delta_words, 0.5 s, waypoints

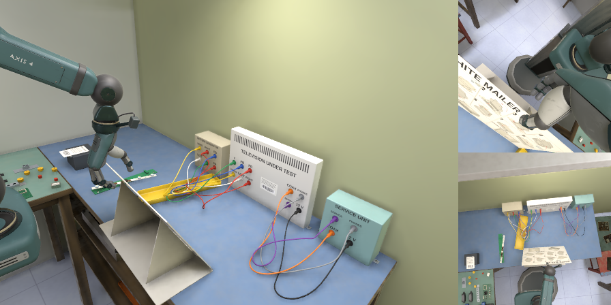R -278 420 697, 34 87 36, -65 50 -58, 47, tips 15 16 124, 21 78 125, 4 78 125. Base. Camera 720, 2 43 90, 100 -5 0

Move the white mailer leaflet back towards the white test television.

R right 22 down 51 away 21 tipaway 0 open 1t500500500i500500500m500500500 B500500500
